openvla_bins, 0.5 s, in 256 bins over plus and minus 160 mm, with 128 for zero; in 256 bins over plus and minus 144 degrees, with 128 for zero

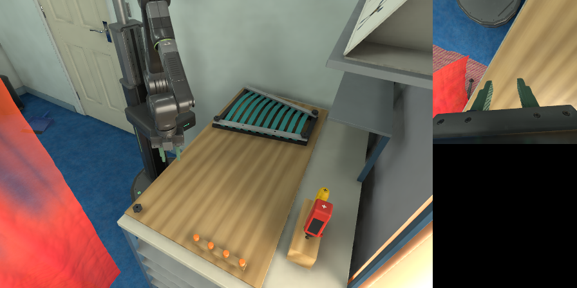R -168 49 916, 0 74 67, 99 -9 10, 43. Base. Camera 745, 1 -74 -67

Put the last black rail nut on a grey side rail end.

79 185 66 128 119 119 99 128 128 128
